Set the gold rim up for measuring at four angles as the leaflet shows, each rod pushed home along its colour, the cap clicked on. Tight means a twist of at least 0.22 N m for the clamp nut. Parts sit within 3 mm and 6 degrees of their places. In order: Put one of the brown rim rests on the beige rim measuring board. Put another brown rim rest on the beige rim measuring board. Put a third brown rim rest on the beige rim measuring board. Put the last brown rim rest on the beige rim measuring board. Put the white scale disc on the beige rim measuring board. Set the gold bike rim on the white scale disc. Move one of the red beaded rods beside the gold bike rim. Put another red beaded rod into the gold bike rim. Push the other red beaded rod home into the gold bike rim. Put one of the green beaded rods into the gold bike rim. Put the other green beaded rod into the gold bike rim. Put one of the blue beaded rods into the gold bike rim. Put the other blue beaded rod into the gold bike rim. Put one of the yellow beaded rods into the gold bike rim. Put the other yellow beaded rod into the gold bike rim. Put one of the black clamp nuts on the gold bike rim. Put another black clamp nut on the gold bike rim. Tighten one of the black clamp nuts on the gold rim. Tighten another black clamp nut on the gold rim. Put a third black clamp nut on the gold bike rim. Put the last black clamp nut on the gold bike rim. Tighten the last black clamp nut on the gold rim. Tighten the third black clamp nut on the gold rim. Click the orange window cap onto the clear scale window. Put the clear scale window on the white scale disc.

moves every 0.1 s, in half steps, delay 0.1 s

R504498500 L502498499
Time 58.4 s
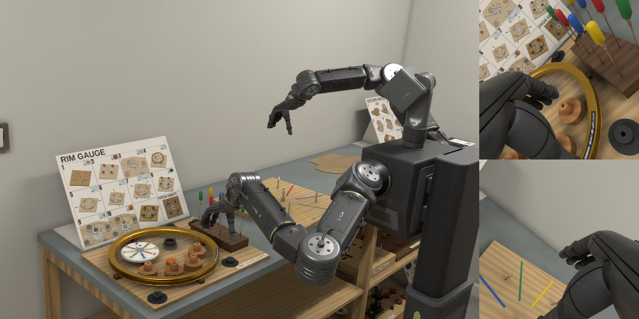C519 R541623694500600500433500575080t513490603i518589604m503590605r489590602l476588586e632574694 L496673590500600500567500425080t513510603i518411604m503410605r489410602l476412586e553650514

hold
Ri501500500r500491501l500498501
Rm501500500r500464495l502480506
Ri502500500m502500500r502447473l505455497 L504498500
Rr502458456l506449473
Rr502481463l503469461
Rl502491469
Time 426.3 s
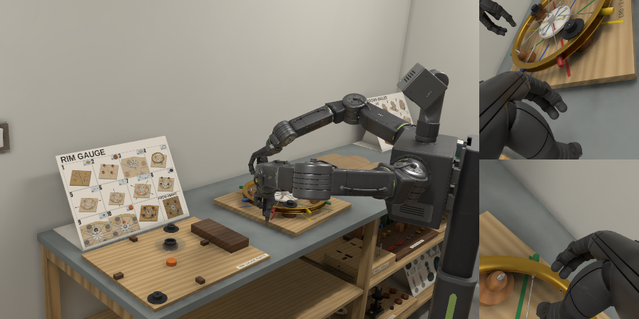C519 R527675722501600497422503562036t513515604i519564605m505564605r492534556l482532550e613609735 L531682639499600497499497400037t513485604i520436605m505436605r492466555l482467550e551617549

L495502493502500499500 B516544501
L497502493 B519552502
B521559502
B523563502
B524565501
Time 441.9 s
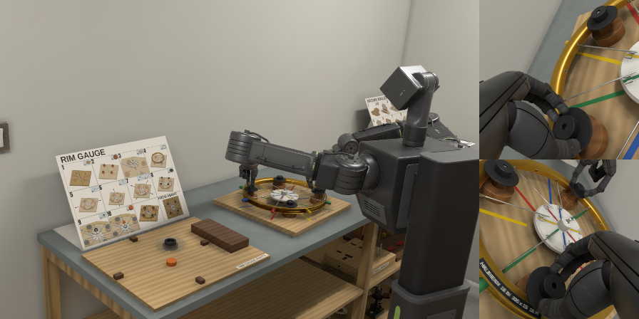C519 R585684718504600499400504508029t513518604i520560605m505560605r492534554l482533548e679619718 L521685713502600497510496401030t513482604i520439605m505439605r492466553l482467549e509620619

R502508499500558496500r500500502l501500502 L504506499496538501500r500500502
R503508501501596497500m501502500 L502506499498566501500
R503508501499626498500 L502506499498584501500i500501500
R501508502500638500500e438504497 L502506499498592501500
R501508502500644500500m499501501e416490490 L502506499500596500500
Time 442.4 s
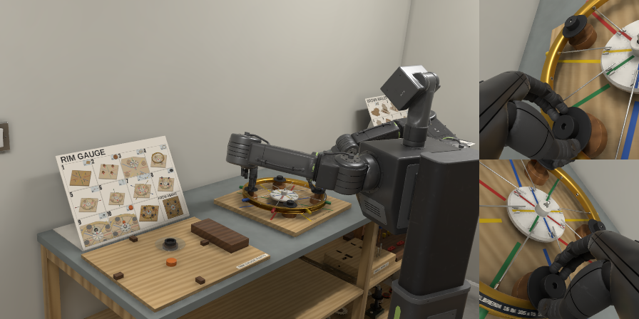C519 R585684718505600496416507553030t513518604i521561605m506561605r492534556l482533550e675616718 L521684713499600494478494403030t513482604i520439605m506439605r492466555l482467550e509622621

R503508501502646499500i499501501e389454475 L502506499500598500500
R502508499502646499500e366424455 L502506499499598498500
R504508500501646497500e353408434 L503506497500598500500
R504508500501648497500e353412417 L503506497500598500500
R506502500501632497500i500503501e376438422 L503502497500588500500i501502500
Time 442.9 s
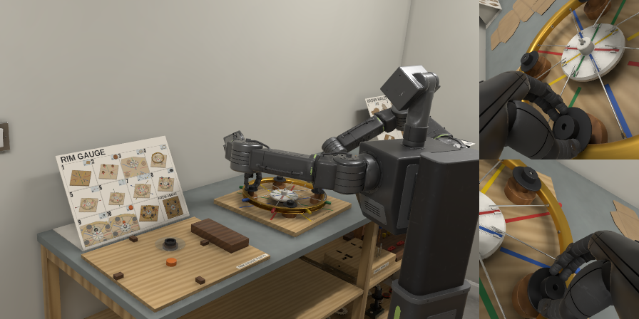C519 R585684718499600493496507600029t513518604i520559605m505560605r492534556l482533550e655607713 L521684713495600496423494436030t513482604i519439605m506440605r492466555l482467550e512629628

R504492500501592497500e418458440 L502490499500560500500i501502500
R504484500502534499500e465468467 L503482501498516501500e509486518
R504484500502464499500i500504501m501502501e512466491 L503482501499456503500e483474468
R505486496500410500500i500501500m501500500e552478518 L504484499499406503500i500499500e465466434
R504492494500378500500i500499499e592516552 L504492494501374502500e461462419
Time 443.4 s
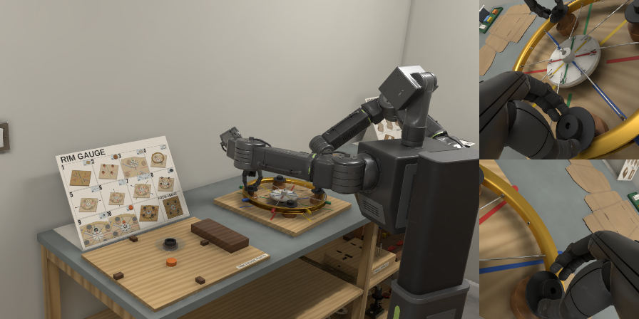C519 R585683719498600495531506595031t513518604i520562606m505562606r492534556l482533550e641596703 L520683713494600496413493451029t513482604i520441605m506440605r492466555l482467550e515629635

R502496495500366500500m500499499e618546569 L503496497502362499500e471452428
R502498499501364502500 L504498499504360499500
R503500503501364502500 L505498502504362499500
R503498501501364502500 L506496500504362499500
R503498497499364503500 L506496498504360499500
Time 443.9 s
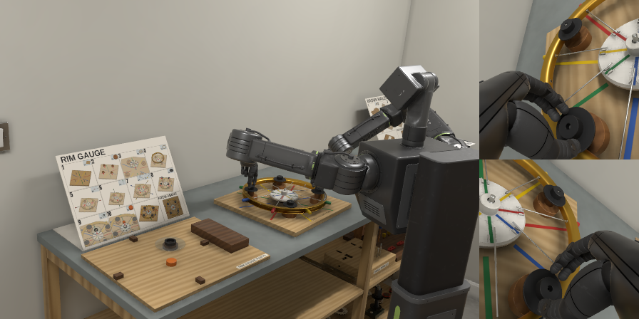C519 R585683718504600495446506584030t513518604i520561605m506561605r492534556l482533550e660600712 L521683713498600492486492401030t513482604i520439605m506440605r492466555l482467550e510619622

R503498497499366503500e567524516 L504494499504364500500
R502498499499372503500e557540518 L500496500505368502500
R499498503500376504500e551578525 L499496503503370503500
R500498504500378504500 L499498503501372504500e541482576
R501498502498374505500 L500498500501370502500e553482589
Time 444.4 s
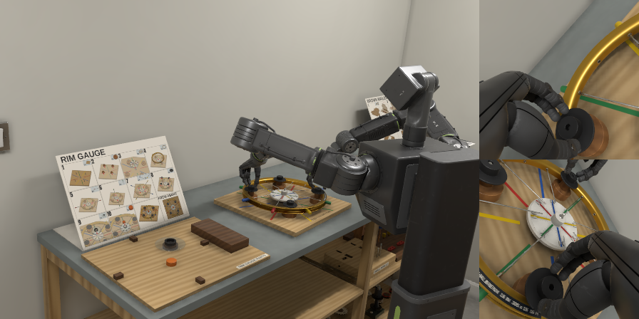C519 R585682718508600500401508512030t513518604i520561605m506561605r492534556l482533550e673606716 L521682713506600495569493428030t513482604i520439605m506440605r492466555l482467550e513612627

R503498501497368503500 L504498499499366503500e567474598
R503506497497390503500 L503504497499386503500e566474585
R502516495497428503500 L503514497499426503500
R500522496499490503500 L501518497499490503500
R499516498501554502500 L501516497499556503500
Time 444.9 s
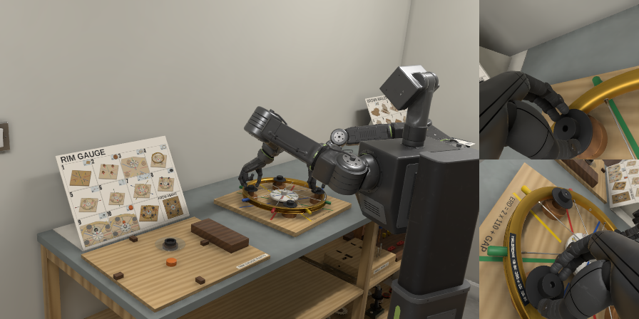C519 R585684718505600503417506444030t513518604i520561605m506561605r492534556l482533550e673623719 L521684713507600500599493492030t513482604i520439605m506440605r492466555l482467550e523607642

R501508497500598500500 L503508497498602501500e452520439
R502508499500620500500 L504506499498622501500e438540419
R502508499498624501500i500501501e500422489 L502506499500628500500m499499500
R503508501498624501500m499500501e498464494 L501506502500630500500i499501500
R503508501501626502500e487496499 L500506500500632500500
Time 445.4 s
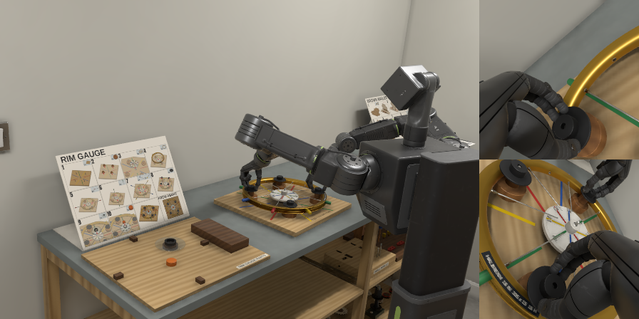C519 R585685718507600500400507505029t513518604i520559605m506560605r492534556l482533550e675614718 L521685713505600496574494433030t513482604i520439605m505440605r492466555l482467550e516611633

R503508501501630502500i500503501e468514500 L502506499499634498500
R501508504503634501500e445514498 L502506499500636500500i500501501m501500501
R501508502503634501500m500501501e423502492 L500506500500636500500i501501501m501500500
R501508502502632499500i500503501e404476480 L498506501502634499500
R501508502502632499500e385448464 L498508501502636499500i501501500
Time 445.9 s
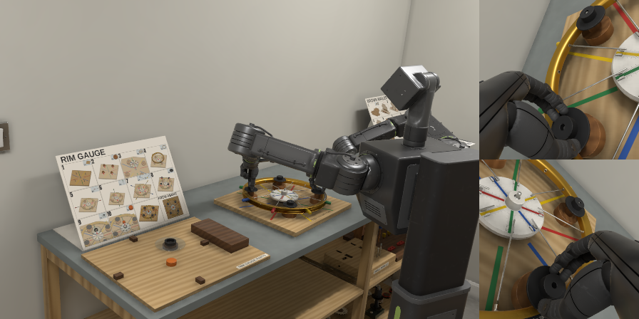C519 R585685718503600495440506580028t513518604i520559605m505559605r492534556l482533550e669613717 L521684713499600493493493400030t513482604i520440605m506439605r492466555l482467550e511615623

R503508501502636499500m501502501e371430446 L499508498501640497500
R504508500501640497500i500505501e364426429 L503506497501644497500
R504506500501638497500m501503502e369438421 L504506499501644497500
R503496501502608499500i500506502e402454433 L506496498501612497500
R503486501502564499500m500504502 L504486500
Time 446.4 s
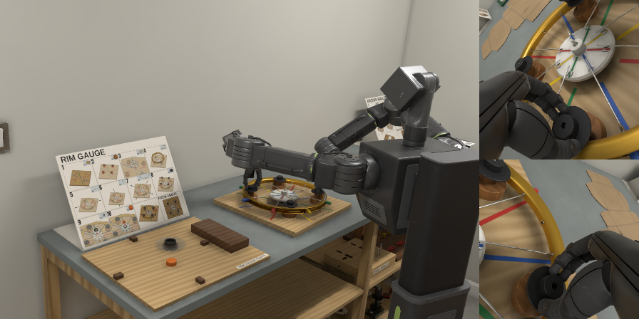C519 R585685718499600494526506596028t513518604i520558605m505559605r492534556l482533550e646601708 L521685713494600496416493446030t513482604i520439605m506439605r492466555l482467550e513627631

R503484503503496501500i500507501 L504482500500496500500
R504486500501436502500 L504482499500434500500
R506490498500392500500i500498499m500499499e576498539 L505488496500388500500i500499500
R502494495500370500500i500496499e605528559 L504492494500366500500
R501496497500364500500m500498499 L504496499502360499500
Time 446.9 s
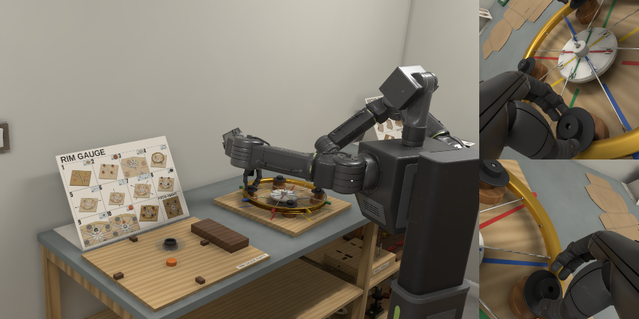C519 R585683718500600494508506600032t513518604i520563606m505562606r492534556l482533550e645596705 L520683713495600495428492431030t513482604i520440605m506439605r492466555l482467550e513626630

R503498501501364502500 L505498502504360499500
R503498501501366502500 L504498500504362499500
R504498499499366503500 L506496498504364499500e507454501
R503498497499368503500e575522520 L504496499504366500500
R502498499500374504500 L503496501505370502500
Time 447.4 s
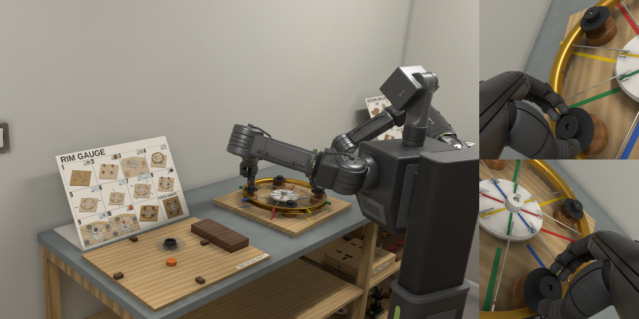C519 R585683718506600496426508567030t513518604i520561605m505561606r492534556l482533550e665600713 L521683712501600492513492401030t513482604i520439605m506439605r492466555l482467550e510615622

R500498500500378504500e549550521 L501496502503374503500
R499498503500380504500e548596528 L501496502503376503500
R499498503500380504500 L500496500501374502500e542486578
R503498501497374503500 L502498499501370502500e559474593
R504500500497372503500 L502498499499368503500e578458603
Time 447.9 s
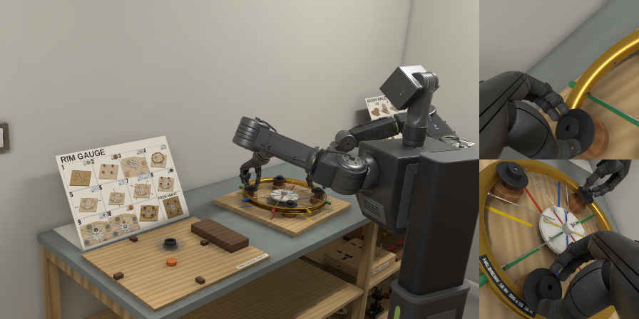C519 R585683718508600502401508491030t513518604i520561605m505561606r492534556l482533550e675611717 L521683713507600497583493445030t513482604i520439605m506439605r492466555l482467550e515612630

R503508497497400503500 L501508497499398503500
R500520496498442505500 L501516497499442503500e546486557
R500520496499510503500 L501518497499510503500e506502509
R501514497500570500500 L501512497499572503500e473506465
R502508499502608499500m500501500e525438497 L503506497498610501500e445528432
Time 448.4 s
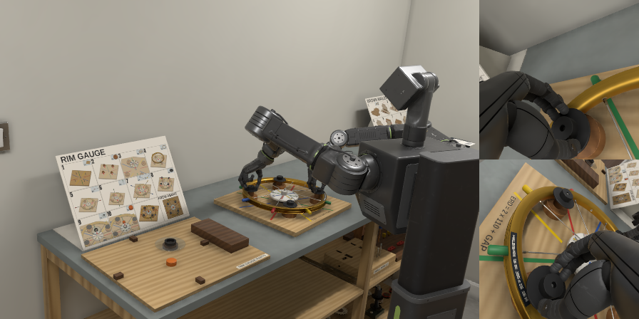C519 R585685718505600503414506449029t513518604i520560605m505560605r492534556l482533550e673625719 L521685713506600500599494486030t513482604i520440605m506439605r492466555l482467550e524607643

R502508499500622500500 L504506499498626501500
R503508501498626501500e501440491 L500506500499630498500i500501500e437554413
R503508501499628503500e489464494 L500506500499632498500
R503508501501630502500m500501501 L500506500499636498500
R501508502501634502500 L501506497500638500500
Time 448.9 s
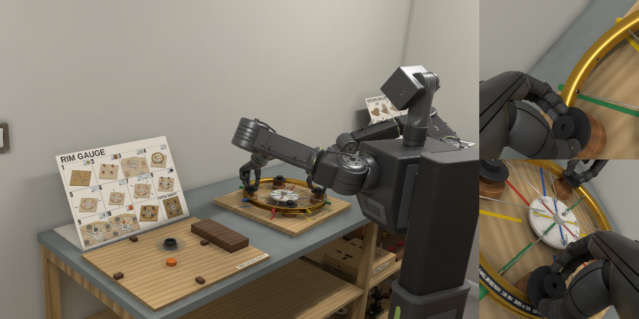C519 R585685718507600498404507527030t513518604i520560605m505561605r492534556l482533550e675613718 L521685713504600494556493418030t513482604i520439605m506439605r492466555l482467550e514612629

R501508502501636502500i499501501e433504494 L501506497500638500500
R501508502501636502500e413492487 L499506498502638499500
R502508499502636499500i499502501m500502501e389458471 L498506501502638499500
R503508501501636497500e374440455 L498506501502642499500
R503508501501640497500i500503501e365430438 L502506499501644497500i500502500
